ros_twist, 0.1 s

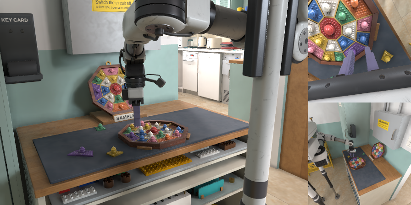R 519 319 88, 0 -1 -100, -97 24 0, 25. Base. Camera -309 513 365, 93 -29 -24, -30 -95 -3

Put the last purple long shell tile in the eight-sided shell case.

twist: {linear: {x: -0.034, y: 0.259, z: -0.013}, angular: {x: 0.08, y: 0.02, z: 0.08}}
gripper: {position: 0.025}
cmd_vel: {linear: {x: 0.000, y: 0.000}, angular: {z: 0.00}}
